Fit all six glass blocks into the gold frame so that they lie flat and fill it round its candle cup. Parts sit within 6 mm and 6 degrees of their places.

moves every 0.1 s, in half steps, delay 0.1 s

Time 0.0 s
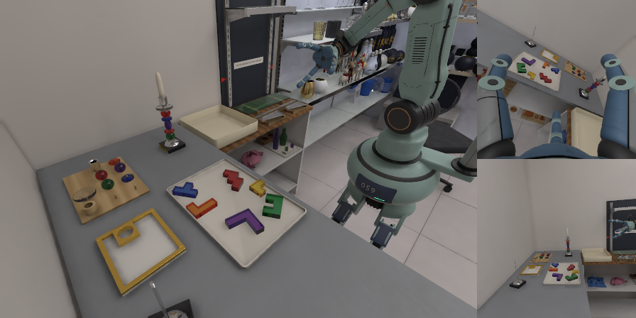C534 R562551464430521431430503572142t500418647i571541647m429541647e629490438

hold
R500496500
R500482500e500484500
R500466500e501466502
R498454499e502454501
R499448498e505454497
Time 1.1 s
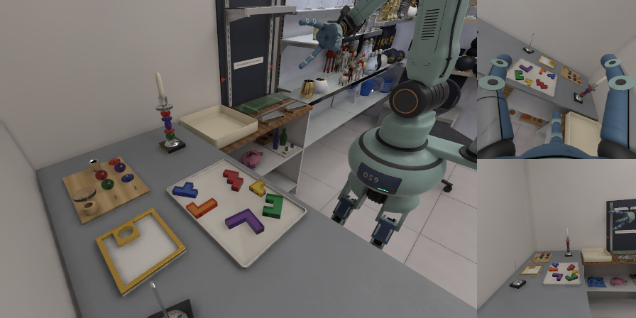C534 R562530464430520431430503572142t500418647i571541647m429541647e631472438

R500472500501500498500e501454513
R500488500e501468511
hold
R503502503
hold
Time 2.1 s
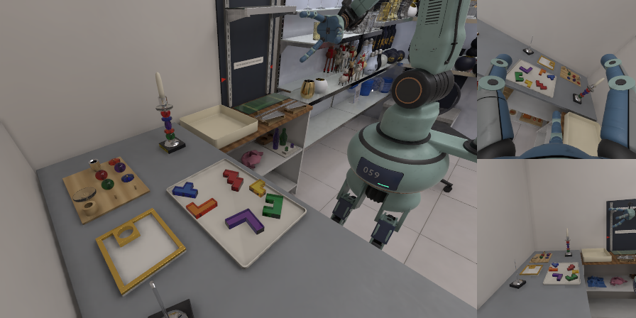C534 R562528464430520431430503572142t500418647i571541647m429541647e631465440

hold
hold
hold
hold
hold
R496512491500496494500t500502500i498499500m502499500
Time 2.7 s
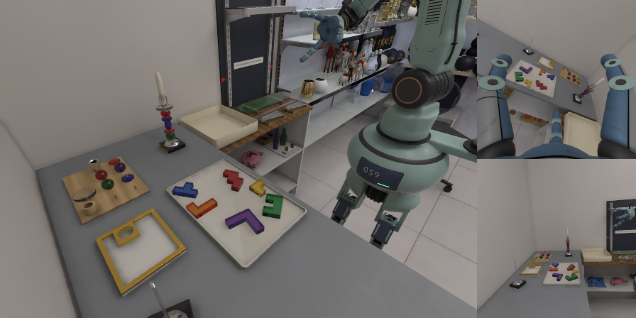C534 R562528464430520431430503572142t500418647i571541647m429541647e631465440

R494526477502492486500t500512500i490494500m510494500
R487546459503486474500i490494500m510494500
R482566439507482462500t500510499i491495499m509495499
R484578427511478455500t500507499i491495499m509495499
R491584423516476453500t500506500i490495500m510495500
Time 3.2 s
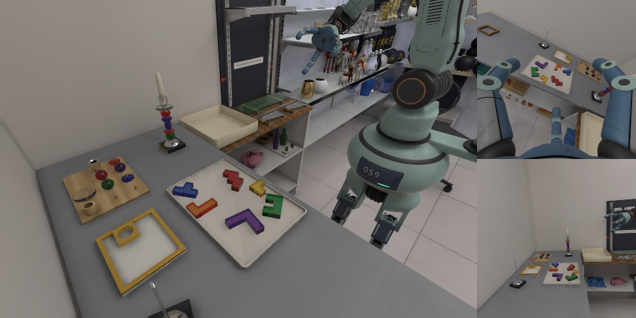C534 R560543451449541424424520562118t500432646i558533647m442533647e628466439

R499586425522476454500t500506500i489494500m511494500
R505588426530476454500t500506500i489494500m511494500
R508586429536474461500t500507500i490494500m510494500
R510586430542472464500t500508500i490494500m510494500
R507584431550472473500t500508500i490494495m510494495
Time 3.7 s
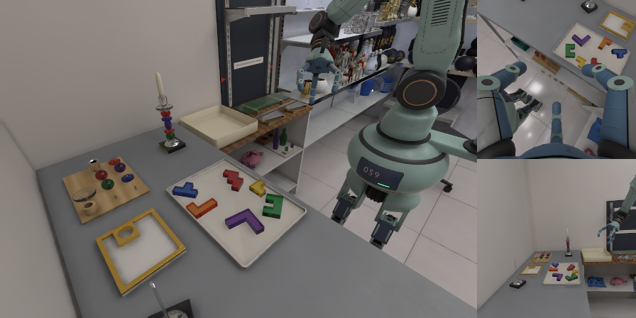C534 R562568431490575435421534551088t500443646i543525647m458525647e624466434

R503580432555470483500t500509500i490494492m510494492
R492570427559466496500t500509500i489493487m511493487
R480560417557464512500t500510498i495497494m505497494
R471542404545464525500t500512493i496498494m504498494
R470526396532466532500t500512490i497499497m503499497
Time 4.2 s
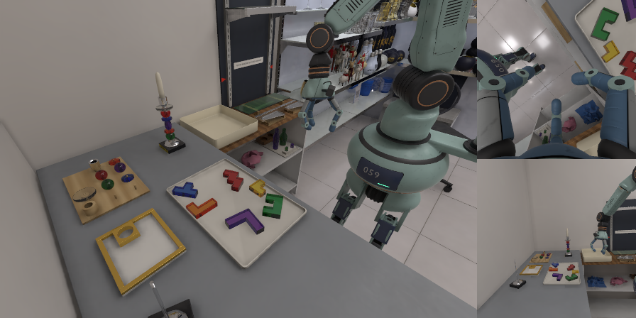C534 R558587408499598483406505534055t500460642i529517634m471517634e622467425

R473512386521466537500t500511490i499500500m501500500
R482502382510468536500t500510497i492495496m508495496
R492496391502474530500t500498502i499499499m501499499
R499494408495478524500t500499499
R502494436496484515500t500502496i498499499m502499499
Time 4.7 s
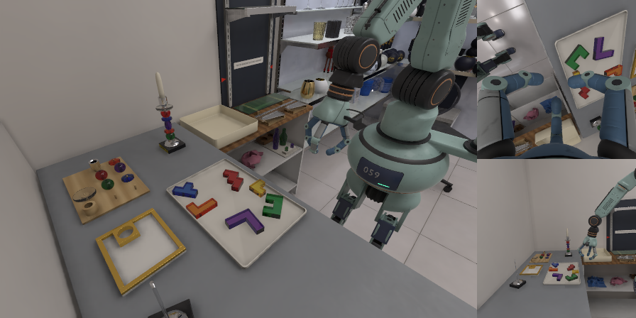C534 R554587382476596486403477510045t500467638i525514632m475514632e624467420

R505496462495490509500t500502496i502501501m498501501
R503498484t500501498
R501500496t500499499
R500500500t500500499
hold
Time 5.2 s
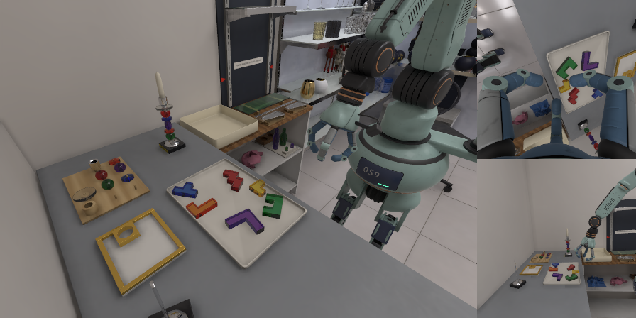C534 R554587377473595483404473506046t500469633i526515633m474515633e625467419

hold
B501499500
B503496500
B506492500
B509488500
B512483500
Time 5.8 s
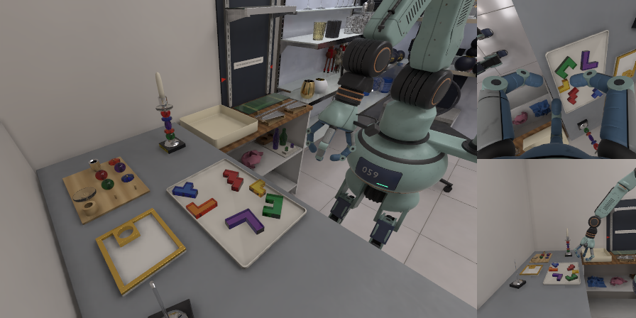C534 R552587377473595483404473506046t500469633i527515633m473515633e621467420

B515479500
B518476500
B520473500
B522470499
B524468499
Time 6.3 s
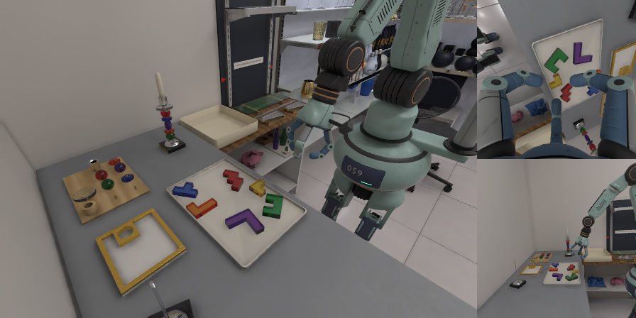C534 R536587380473595483404474506046t500469633i527515633m473515633e604467423

B525466500
B526464500
B527463500
B528462500
B528462500
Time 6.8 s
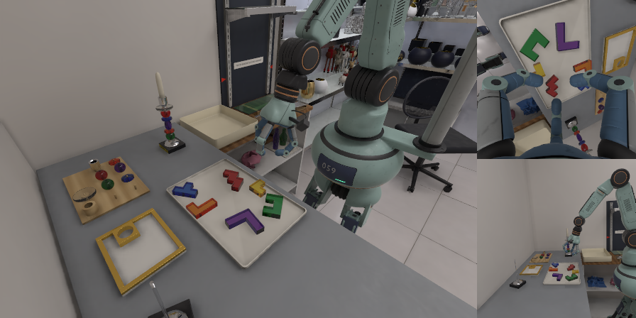C534 R512587385473595483404474506046t500469633i527515633m473515633e580467428

B528462499
B527463499
B526465500
B525467500
B523469500
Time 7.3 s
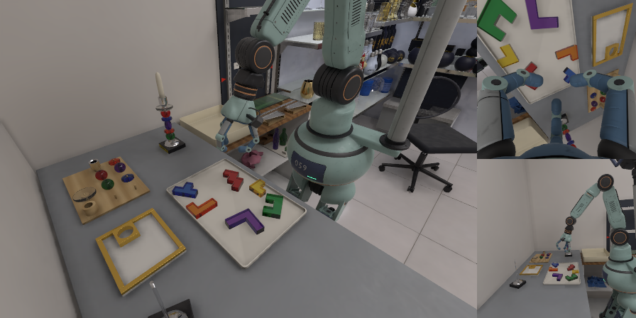C534 R485587390473595483404474507046t500469633i527515633m473515633e556467432

B521471500
B519474500
B516478500
B513482500
B511486500
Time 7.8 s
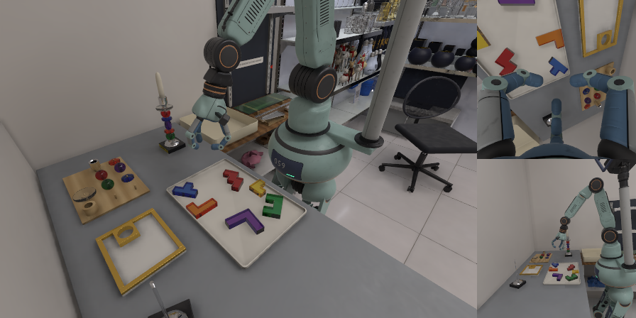C534 R470587393473595483404474507046t500469633i527515633m473515633e540467435

B508490500
B505493500
hold
hold
hold
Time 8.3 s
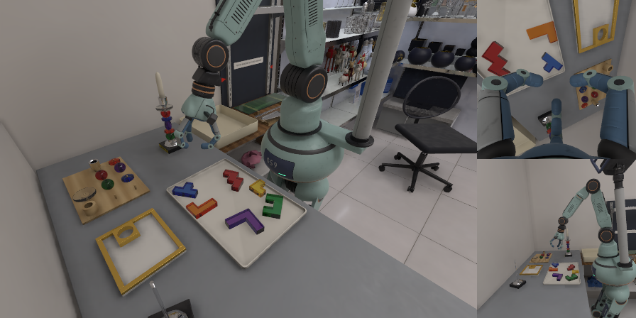C534 R465587394473595483404474507046t500469633i527515633m473515633e536467436

hold
hold
hold
hold
R501502498500498500500
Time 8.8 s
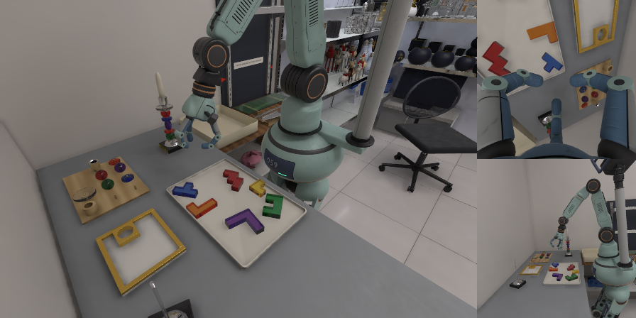C534 R465587394473595483404474507046t500469633i527515633m473515633e536467436

R505508491504490501500
R509516482506480502500
R518530466510462503500
R526544451512444508500
R534550445512434510500
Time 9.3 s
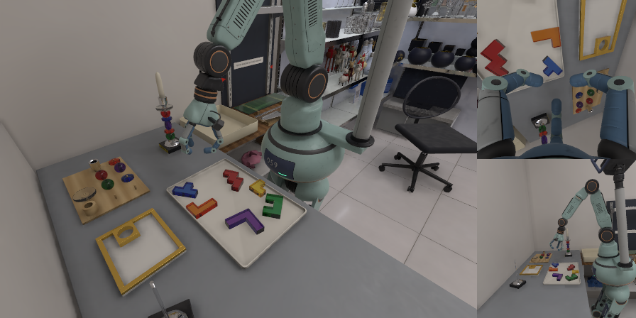C534 R468592389475595483405472484046t500469633i527515633m473515633e532469432

R542552448511428512500
R547550453511428512500
R552548457511428512500
R557544460512428510500
R564544466514428508500
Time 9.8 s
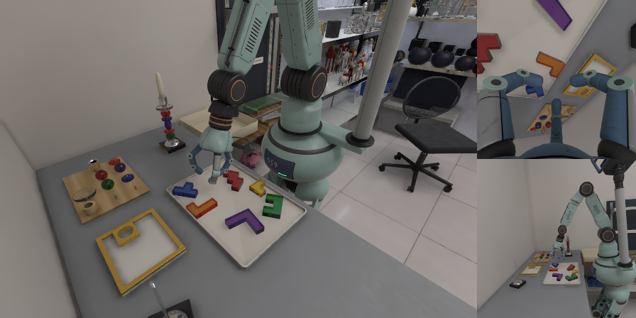C534 R481605375478595478441469426046t500469633i527515633m473515633e527473421

R570542472517428505500
R574538475520428504500
R578536481521430500500
R585534487524430496500
R590530493524432495500
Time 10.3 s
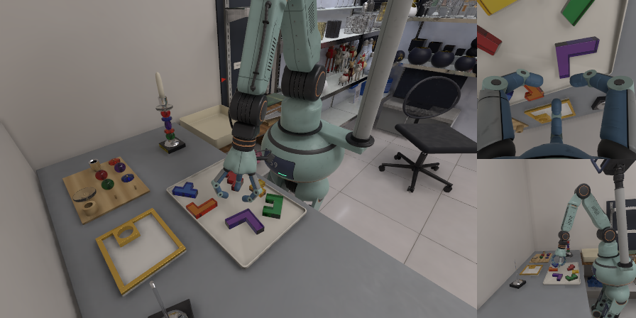C534 R500616369488598484503484401046t500469633i527515633m473515633e528477411

R592528497523432492500
R587524502519442491500
R577522506515452492500
R554518507510468495500
R529514506506484495500
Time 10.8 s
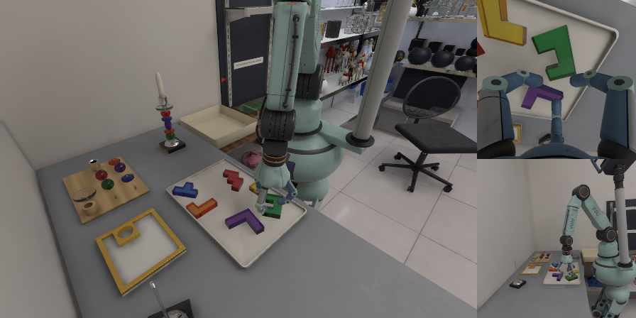C534 R524623370499600499555500417046t500469633i527515633m473515633e533480402

R512508501
hold
R500500500
R499500502500500500500
hold
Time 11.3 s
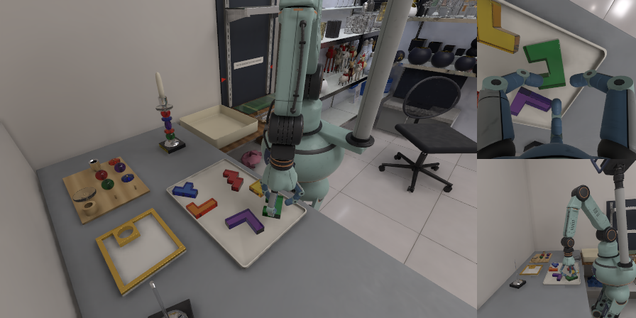C534 R526624371500600500557500418046t500469633i527515633m473515633e533480401

hold
hold
R501516498
R502530499500498500500
R502532501
R500524500
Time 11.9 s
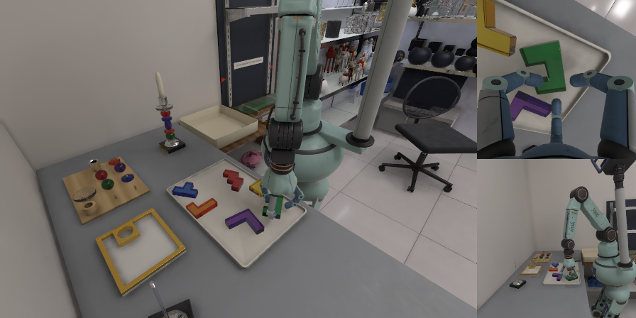C534 R526630370500600500558500419046t500469633i527515633m473515633e532484396

R500516500
R500510500
hold
hold
Rt500503500i495497500m505497500
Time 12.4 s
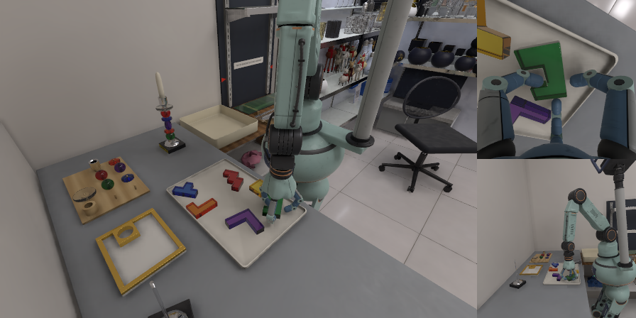C534 R526631370500600500558500419046t500469632i527515633m473515633e531485394

hold
Rt500504500
Rt500505500i495497500m505497500
Rt500505500i495497500m505497500
Rt500501500m501500500
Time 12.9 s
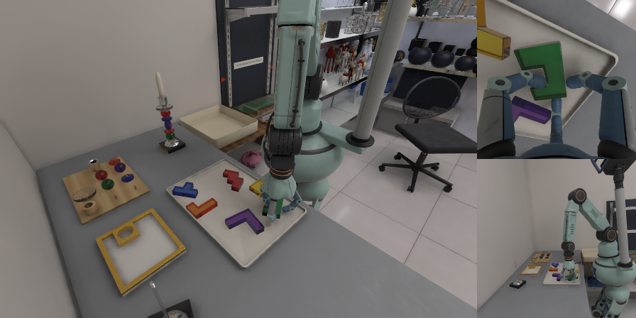C534 R526632370500600500558500419033t500475633i520512633m479512633e531485394

Rt500501498i496498497m504497497
Rt500508495i488493492m513492491
Rt500514492i481490486m520488485
Rt500516491i480488484m522487484
Rt500513493i484491488m517490488
Rt500511494i486491490m515491490
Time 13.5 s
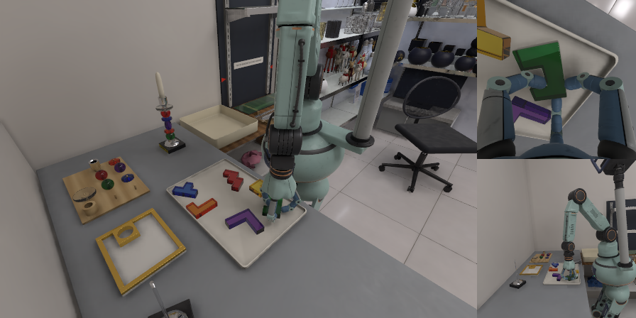C534 R526632370500600500558500418031t500475632i518511632m480512633e531485394

hold
Rt500512494i487490491
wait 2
R500490500
R498474499500502500500
R488454497498508501500
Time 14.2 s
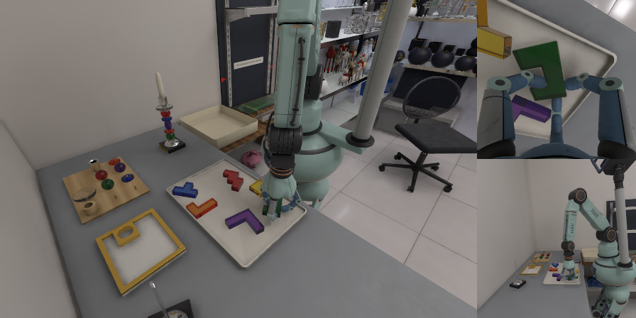C534 R526629370500600500557500418030t500474633i518511632m481511632e532484396

R476436491491518502500
R452434480482536503500t500514491i485489489m516489488
R429440471475552507500t500516490i484488487m518488486
R414450465471560508500t500517489i482487485m520487485
R412458464469562508500
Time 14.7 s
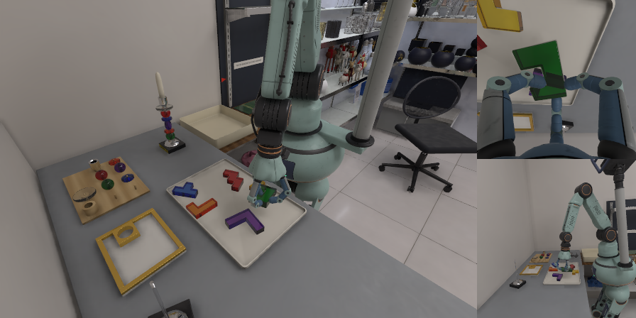C534 R511613364492598483524485404030t500474633i518511632m481511632e532475412

R407466463474564505500
R401472461480566498500i482487485m519487485
R397480460483566493500
R395486459486566490500
R393492459487566488500
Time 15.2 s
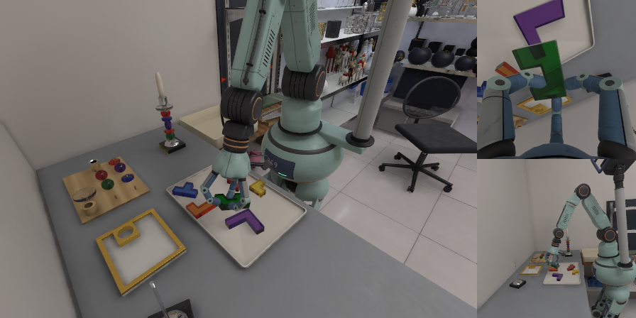C534 R484606353481595474464468412030t500474633i518511632m481511632e525477411

R393500461487564488500
R393508461489562487500
R393514461492562483500
R393522461497558480500
R392528463502556478500t500517488i483486485m519486485
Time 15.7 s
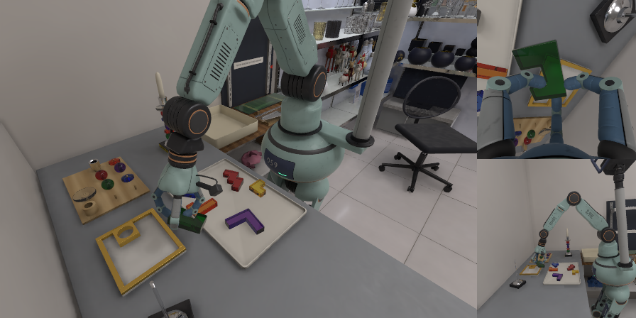C534 R451610341482596480414475455030t500474633i518511632m481511632e509490402

R394534463508554473500
R396540464511552470500
R411538468512542474500
R427534473512532479500
R447526481511522482500
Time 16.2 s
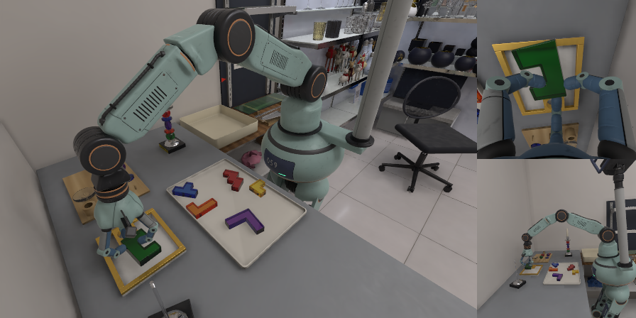C534 R429620334500600494400500490030t500474633i518510632m481511632e489524391

R468524489507512490500i483486486m518486486
R485512496501506496500
R494502498
hold
hold
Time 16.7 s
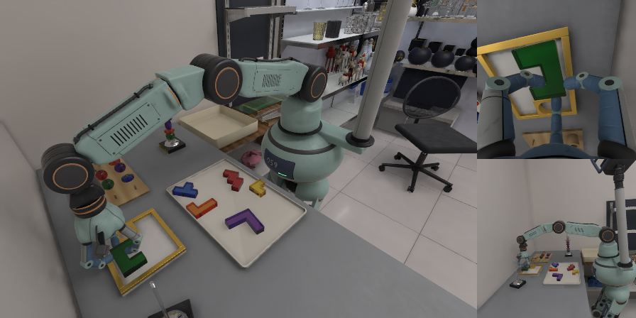C534 R425623332505600497400505497030t500473633i518510632m481511632e485538389

hold
R500500500t500519487m517486486
R496502501502502501500
R494504500502506501500
R496506499
R498508499
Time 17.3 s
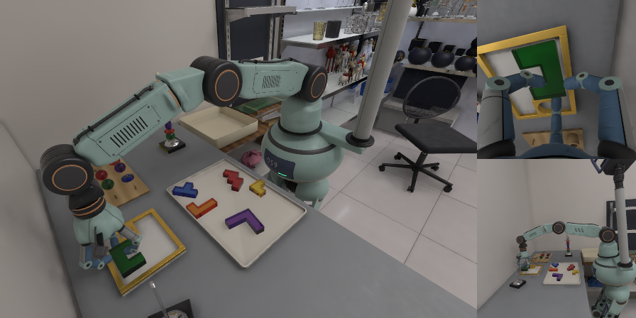C534 R424624332505600498400505499030t500473633i518510632m481511632e485540388

R500510500
R500510500
R500508500t500519486i484487487
R500508500
R500510500
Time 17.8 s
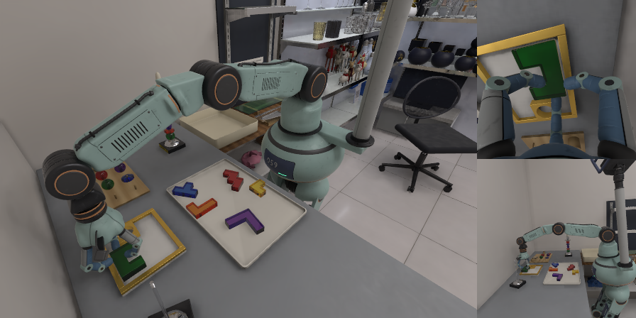C534 R424627332505600498400505499030t500473633i518510632m481511632e485542388

R500510500
R500510500m516486487
R500510500
R499508498
R497504495
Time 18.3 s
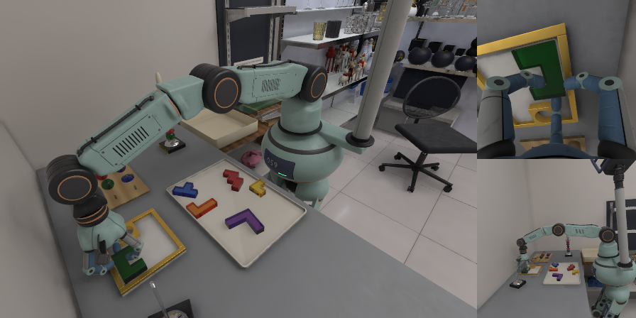C534 R424630332505600498400505499030t500473633i518510632m481511632e484544388

hold
hold
Rt500519488i485488489m516488488
R500500500t500509494i493493495m508493495
Rt500499500i500499500m500500501
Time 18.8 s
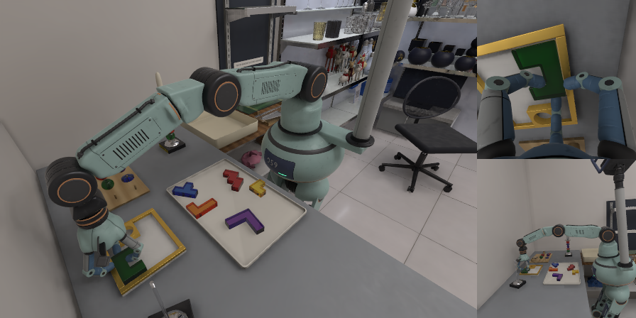C534 R424630332505600498400505499030t500473633i518510632m481510632e484545388

Rt500497500i502501500m498501500
Rt500495500i504503500m496502500
R500500500t500493500i509506500m492505499
Rt500497500i507505500
Rt500500499m496503500
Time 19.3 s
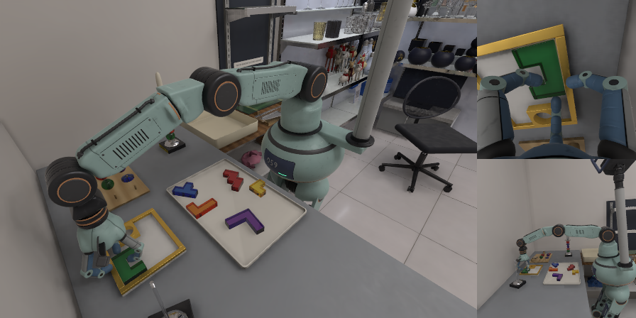C534 R424630332505600498400505499046t500467633i526515633m474515632e484545388

Rt500502499
Rt500502500
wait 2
R500488500t500500501i499500500m501500500
R502476501t500502499i496498498m504498498
R514470510496500505500t500499500i499500500m501500500
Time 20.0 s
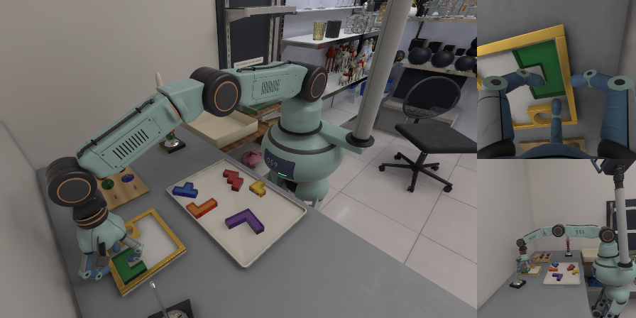C534 R424629332505600498400505499045t500469633i526515632m474515632e484543388

R529468521493500510500t500503498i496497498m504497498
R544466534490502514500t500501500i502501501m498501501
R558468544488502519500t500501500
R569468551486502521500
R580468561486500521500
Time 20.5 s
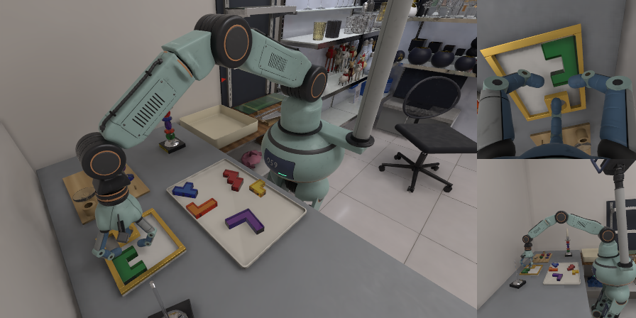C534 R434620339491599489400491500043t500471632i526515632m474515632e496507396

R591470568486500521500t500499500
R599474574487502517500
R601478575491502510500
R599488574
R599496574
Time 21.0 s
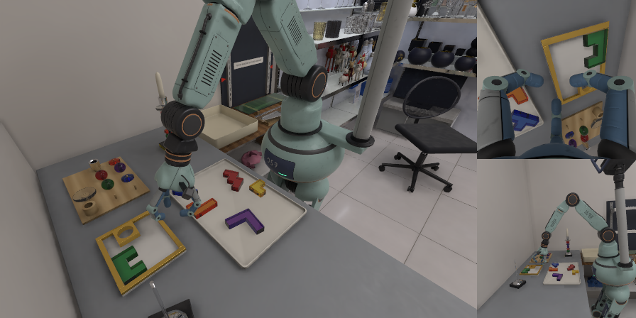C534 R462612360476594476403476503045t500470632i526515632m474515632e514483410

R599504574504500495500
R598512572507502490500
R596520571515502484500
R595526569521500477500
R597530569524500476500
